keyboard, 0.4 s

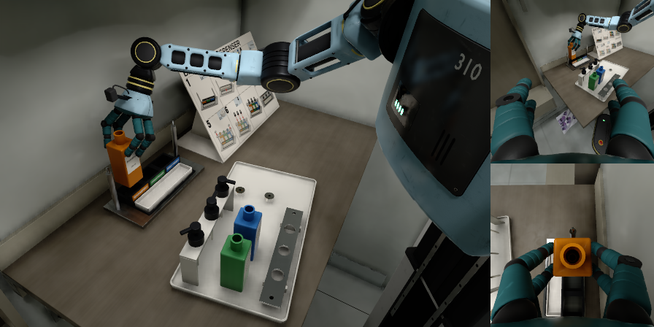R -260 477 635, -25 83 -50, -89 1 46, 44, tips 19 -30 131, 19 31 131, -19 31 131, -19 -30 131. L 44 269 51, -43 37 82, 90 8 44, 112, tips 19 66 131, 19 -66 131, -19 -66 131, -19 66 131. Base. Camera 1506, 3 63 78, 100 -5 0

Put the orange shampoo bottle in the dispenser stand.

R> f1 x15
